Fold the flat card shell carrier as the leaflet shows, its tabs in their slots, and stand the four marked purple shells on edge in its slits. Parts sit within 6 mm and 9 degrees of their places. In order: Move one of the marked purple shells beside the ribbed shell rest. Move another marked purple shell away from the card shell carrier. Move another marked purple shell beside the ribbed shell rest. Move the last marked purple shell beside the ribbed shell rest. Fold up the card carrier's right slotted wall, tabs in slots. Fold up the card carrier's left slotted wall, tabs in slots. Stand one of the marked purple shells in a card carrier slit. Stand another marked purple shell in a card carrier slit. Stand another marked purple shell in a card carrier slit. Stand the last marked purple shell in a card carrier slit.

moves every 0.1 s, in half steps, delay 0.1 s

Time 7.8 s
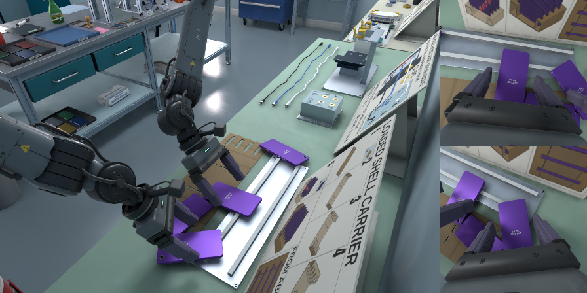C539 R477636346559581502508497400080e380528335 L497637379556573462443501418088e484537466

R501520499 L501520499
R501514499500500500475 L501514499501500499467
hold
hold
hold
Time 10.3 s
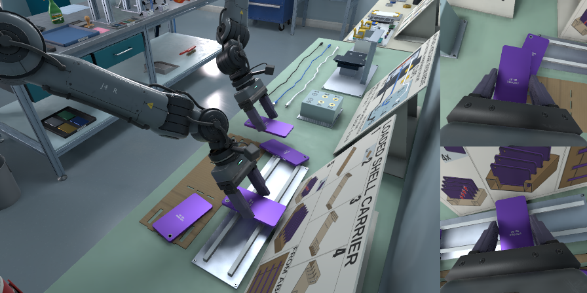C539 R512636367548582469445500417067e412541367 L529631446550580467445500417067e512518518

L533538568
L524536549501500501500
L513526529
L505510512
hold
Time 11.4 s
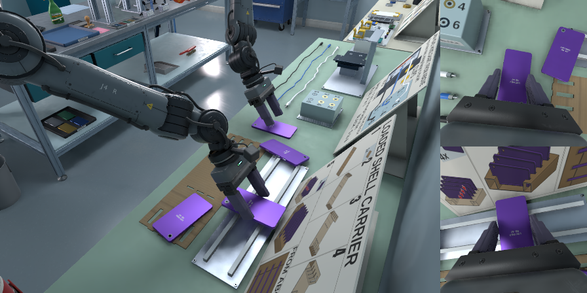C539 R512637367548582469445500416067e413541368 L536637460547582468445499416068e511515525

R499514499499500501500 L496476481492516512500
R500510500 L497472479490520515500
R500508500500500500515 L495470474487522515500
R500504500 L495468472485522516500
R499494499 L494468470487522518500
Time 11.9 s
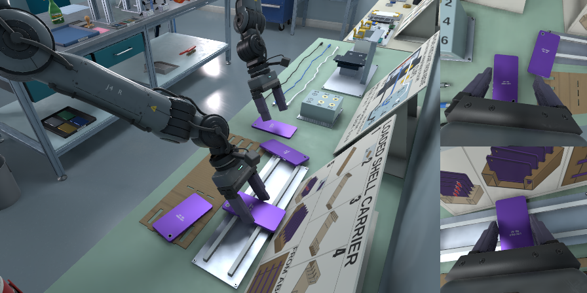C539 R512639367548582469445500416067e414541370 L535630454533583455434486426088e514509529

R499478499 L494466470485520516500
R499462499 L493468466485518514500
R500452500 L493470466487518512500
R486460499507516502506 L497470465487516509500
R463478501520542504500 L499474463486512505500
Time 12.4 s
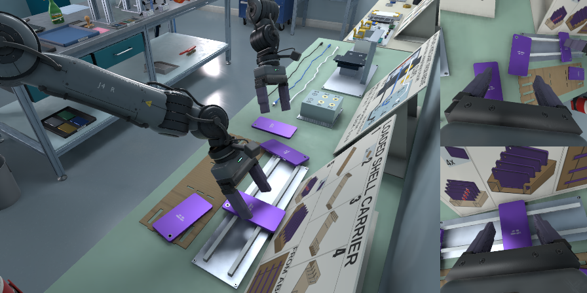C539 R512632367548582469445500416082e411540364 L533622446511579440425468442088e516504530

R440492506528566507500e459526532 L497480462487506501500
R429494506529582508500e460528548 L499488460489500494500
R425492507527590508500 L501496460492494488500
R423492506521592508500 L501504466495488483500
R423492506512594508500 L502508473498486480500
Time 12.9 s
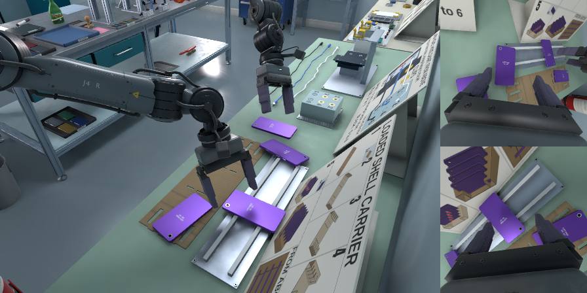C539 R494628368519593467404510475088e399547374 L533617434513572432422465448088e516507526

R423490508507594507500 L505510479501486480500
R428490507501590507500 L506512483501486480500
R433490507497584508500 L502512487501488483500
R443490506494570508500 L500510492502490487500
R460492504493552507500 L503506494502492490500
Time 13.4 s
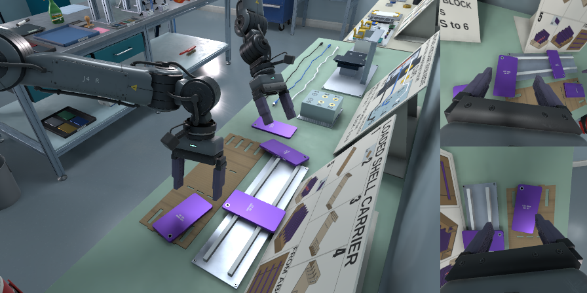C539 R476625370488594469413505549088e398548378 L534620429531569434424477440088e514513523

R476496501494532505500 L503504494500494492500
R490498501497514503500
hold
hold
hold
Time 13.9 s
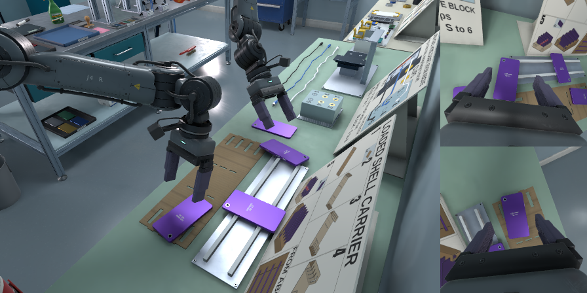C539 R470624370476592470429505571088e400548377 L534621428538567436425482436088e512515521

R497516497 L503516497
R495532494498498504500 L507532493
R492542491498498507500 L509542489499500499500
R493544490500500506500 L512546486
R493540493498500504500 L509542489499500499500e487528463
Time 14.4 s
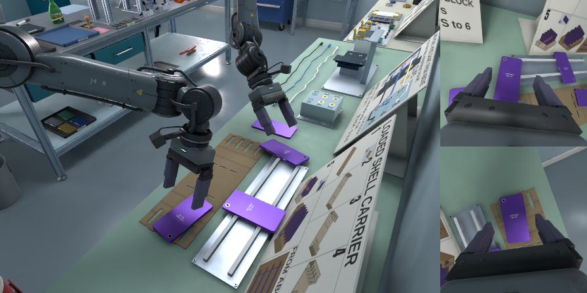C539 R469630369474591469429503570088e402548380 L536627427539567436425482436088e511519517

R493532495498500504500 L507530490
R499516499e512498513 L506516497500498497500
R500504500e505498509
hold
hold
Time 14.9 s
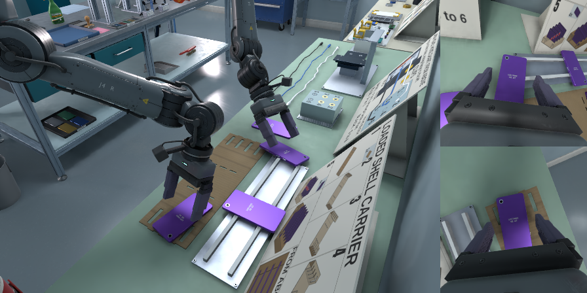C539 R468637368471590469429501570088e405547384 L538634425540565436425483436088e508524511

R501508499 L500508497
R501518499 L497518497501500501500
R501520499501498501500 L496522496
R500520500 L499520496
R500520500 L500520497
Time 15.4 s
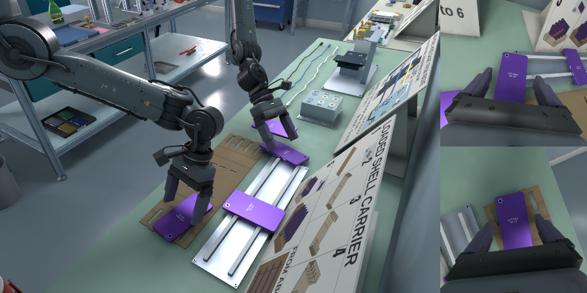C539 R468640368471590469428501570088e407547385 L537637425540566436425483436088e506526509

R501518501501500499467 L497518497500500500467
L499510499
hold
hold
hold
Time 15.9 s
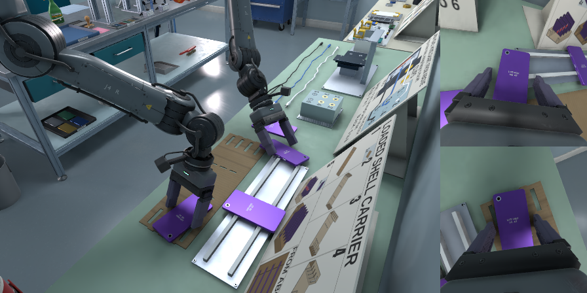C539 R468643368471591469428501569074e409546387 L537640424540566436425483436087e504529506

hold
hold
hold
R500498500 L500498500
R501484499 L500488500
R504466496500494500500 L499474499
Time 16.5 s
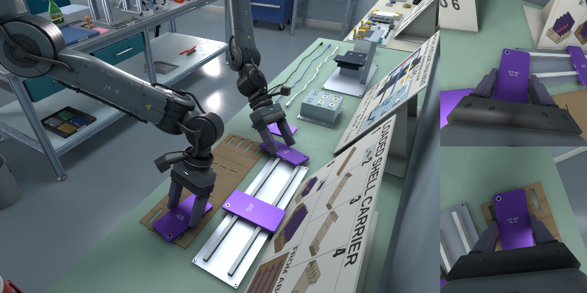C539 R468643368471591469428501569067e409546387 L537640424540566436425483436067e504529506

R513450488500478500500 L497462491501498499500
R522442480499460501500 L492456480503496500500
R532456470500440503500 L486460461504492499500
R542476463501426501500 L482470448506488497500
R545490461500420500500 L475486438507486496500
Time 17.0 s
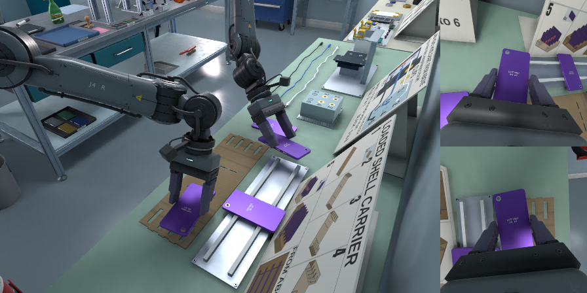C539 R474631363484591461408500538067e402547377 L535630418543567440428485432067e509524509

R545498463501420499500 L476496435509486495500
R547500465501420499500 L474500434510486496500
R548500466501418499500e476494465 L474502437510484496500
R548500466501418499500e481492465 L475504438507484496500
R545504472501422499500e490488463 L475510444507486496500
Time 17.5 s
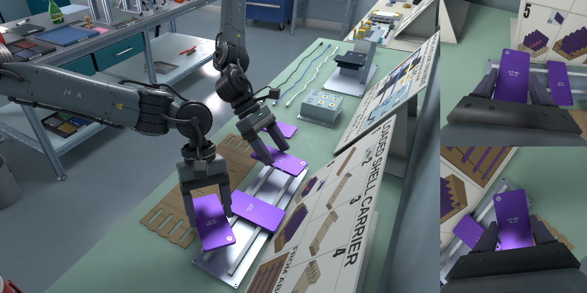C539 R487630353515591461407499463067e396545366 L528629401553570453438494422067e504529495

R541512473500430497500e501484466 L481518453507490496500
R535522479501438499500e512484472 L486524464506492497500
R525528485501452499500 L490524477504494499500
R517526489501468499500 L494520484503496500500
R509516495500484500500 L497510491
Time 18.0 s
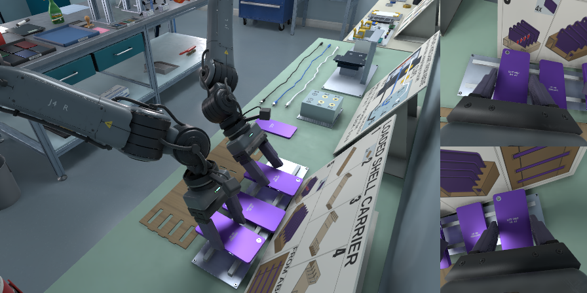C539 R496635347535591475442500418067e398542357 L524635390559571461445500416067e495535479

hold
hold
hold
R501506499 L500504500499500499500
R501510499 L500510500
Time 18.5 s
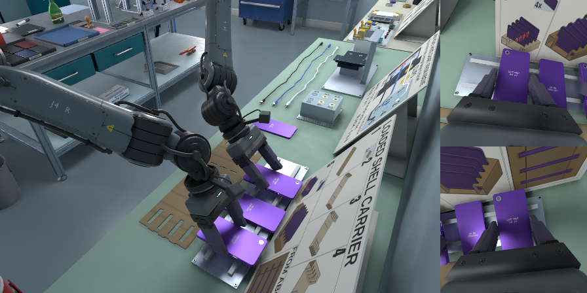C539 R497637347535591477446500416067e399541357 L524636389559571462445500416067e493535477

R500512500 L499512501
R500512500 L500512500
R500510500 L500510500
R500508500500500500515 L500508500500500500515
L500506500
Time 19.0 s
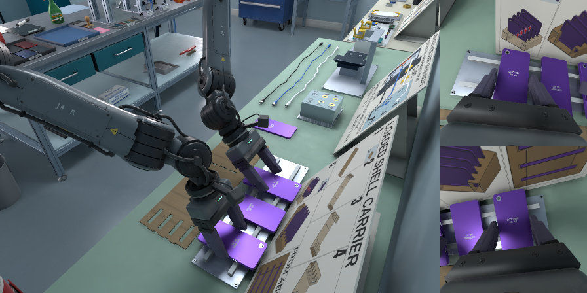C539 R497640347535591477446500416067e401541358 L523639390559571461446500416067e490536475

R500502500
hold
hold
hold
R500496500 L501496499
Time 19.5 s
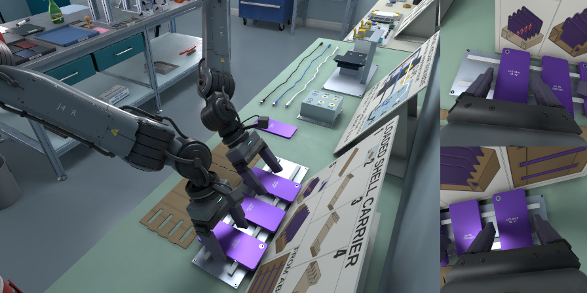C539 R497640347536591477446500416082e402541358 L523639390559571461445500416082e490537475

R500482500 L500482500
R499468499 L500466500
R499456499 L501456499
R501450501497500500460 L500454503500502500468
R507444513475500499460 L489472524500510506500
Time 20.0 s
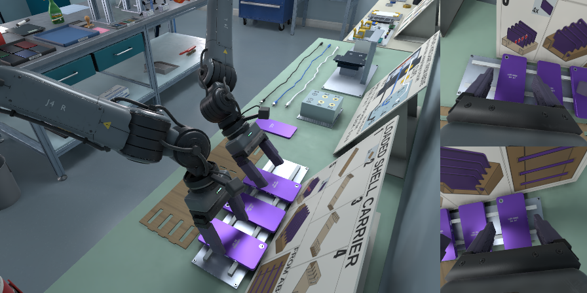C539 R496632347536590477446500416082e398541356 L523631389559571461445500416082e494535479

R510438529451498497460 L478492550500520511500
R502442555443490498500e532484487 L473502571498522513500
R493450569445480502460e547484498 L470504574497522514500
R480472581462464506460e537484493 L469504578498518513500
R471496589481452506460 L471504581497510508500
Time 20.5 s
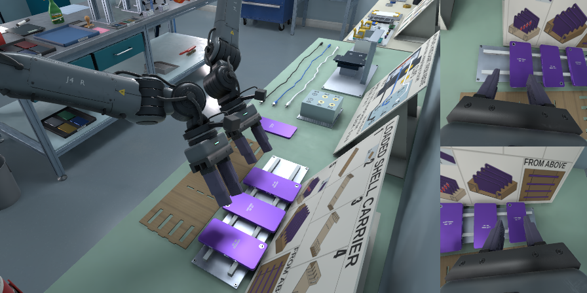C539 R497617360542574447456465417042e402537352 L517629405544575451432493427051e504529497

R464522591500444506460 L471506581495504507500
R463540592515438505460 L474506584496498504500
R461550591527436500469 L480506587496490498500e495494551
R457554589536436494500 L480506584494486497500
R456554582540440493500 L484506577495482494500
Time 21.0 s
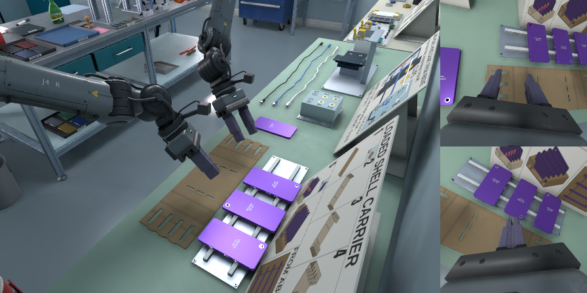C539 R487626385561577483507473404000e397535346 L510630428543575449434488426050e506526514

R462548571540446493500 L490506569496480493500
R468538554534456493500 L492504553496482493500
R476528539524468494500 L496504539497486494500
R485516522516482496500 L499502523497492497500
R497506508 L501500507499496499500
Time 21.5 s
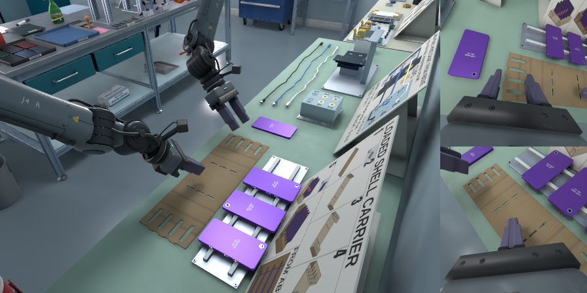C539 R478636400563571530544499410000e393534343 L507632444554571454445488417050e500528522

hold
L499500499
L499502501
R501516501 L499514499501500499500
R501534501499500499500 L499528493503500497500
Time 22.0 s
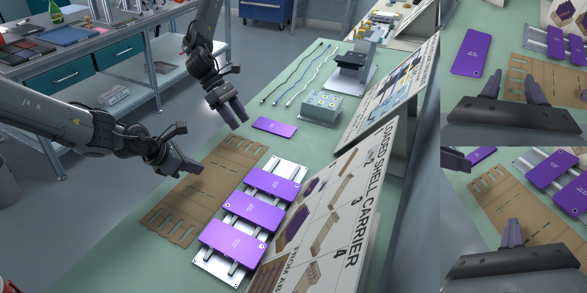C539 R478637400563570532545500411000e393534343 L507632444555570454446488417050e500529522

R500536503 L497536491503500497500
R501528501 L496534493503500497500
R503516500 L497520494
L500506500501500499500
hold
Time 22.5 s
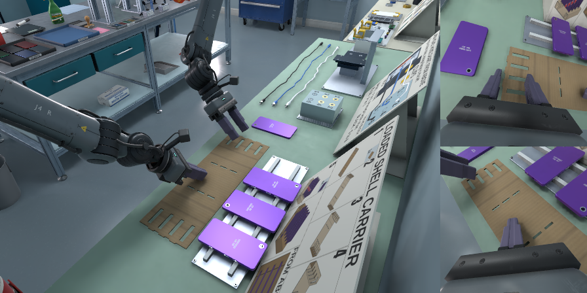C539 R479642401565569532545500411000e395537348 L507639442556570456445491417050e496534517

hold
L499500501
hold
hold
L497500503
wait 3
L499508499
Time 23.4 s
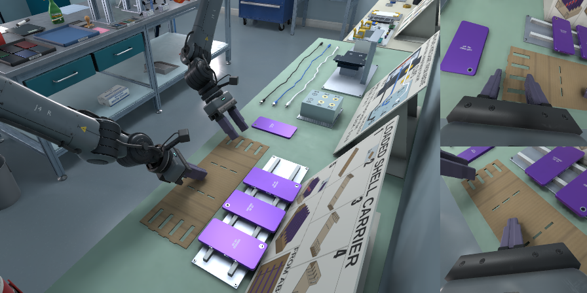C539 R479642401565569532545500411000e395537348 L507639443556570456445491417050e496534517

L497516497501500499500
L496516496
L494512497
L495508494
L490502490499500501500
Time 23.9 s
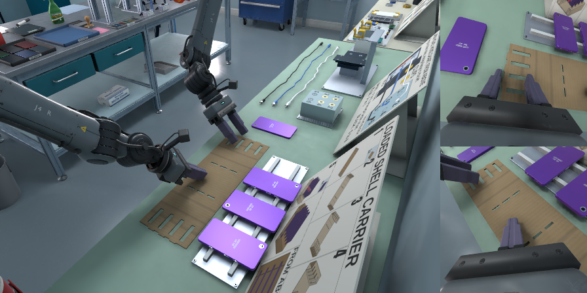C539 R479642401565569532545500411000e395537348 L507643442557570456445492417050e494536515

L490492490488500508500
L492480494477502516500
R490516498497500506500 L496472498467502523500
L496470498459502527500e520472536
L496468498455500531500
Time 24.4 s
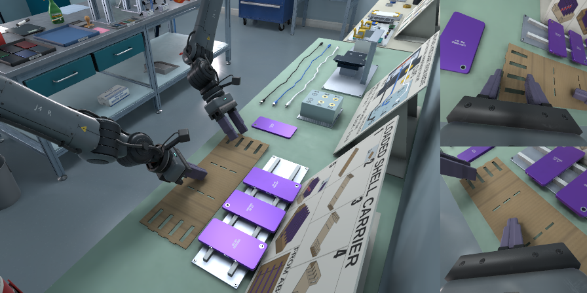C539 R479642401565569532545499411000e395537348 L506639441550568446447475419051e496533519

L494470497451500532500
L493476495452502531500
L489482491458502528500
L485490481472500517500
L477494469493500504500
